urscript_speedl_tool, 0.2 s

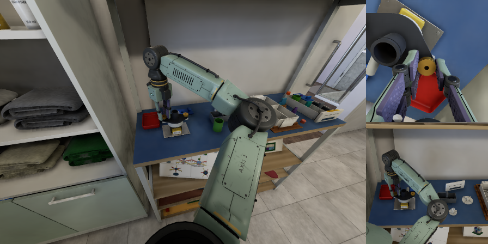R -91 345 479, 0 100 0, -71 0 -71, 23. Camera 450, 0 63 78, 100 0 0

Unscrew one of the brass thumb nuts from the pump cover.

speedl(in_tool([0.001, 0.002, -0.001, 0.00, 0.00, -0.30]), a=5)
rq_move(217)
